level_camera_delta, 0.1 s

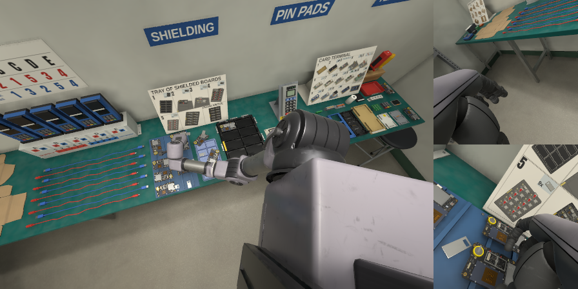R -224 868 378, 0 100 0, -15 0 99, 29, tips 15 16 108, 24 77 110, 5 43 74, -11 40 66, -27 38 60. L -222 706 -375, 0 100 0, 97 0 -24, 96, tips 15 12 123, 26 -105 124, 5 -106 125, -16 -106 122, -40 -102 103. Base. Head -76 66. Camera 900, 0 91 41, 100 0 0

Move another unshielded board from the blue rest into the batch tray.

R500507500500500500501t500500500i500500500m500500500r500500499l500500499 L500500500 B500500500 E500500
